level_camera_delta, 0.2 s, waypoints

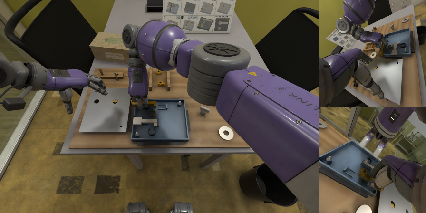R -61 450 302, -3 100 -3, 0 -3 -100, 7, tips 15 36 124, 24 58 125, 6 58 126, -10 43 55. L -233 377 259, 0 100 0, -76 0 -65, 96, tips 15 12 123, 21 -106 124, 4 -106 125, -13 -107 122. Base. Head 0 58. Camera 1247, 0 85 53, 100 0 0

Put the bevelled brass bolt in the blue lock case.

R500502501499499500493t502519492i498491496m499489495r500500500 L500500500
